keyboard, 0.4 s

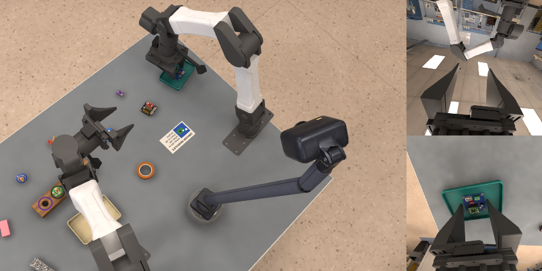R 96 1406 863, 1 100 1, -49 1 -87, 51. L -60 1167 564, 69 -4 72, -72 -2 69, 62. Camera 1422, 12 90 41, 99 -13 0

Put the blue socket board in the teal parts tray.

R> r22 x4
